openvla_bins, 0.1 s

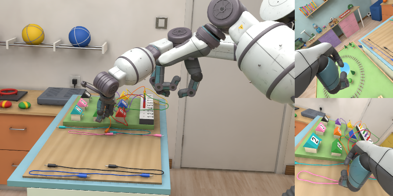R -210 105 1790, -26 90 35, 33 -26 91, 8, tips 24 38 134, 26 78 135, 9 55 93. L 69 -1 1012, -5 96 29, 99 7 -9, 8, tips 24 -39 133, 26 -79 135, 9 -54 93. Base. Camera 688, 5 -96 -28

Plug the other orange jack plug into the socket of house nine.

129 127 129 128 115 123 16 128 128 128 128 128 128 128 128 128 128 128 128 128 128 128 16 128 128 128 128 128 128 128 128 128 128 128 128
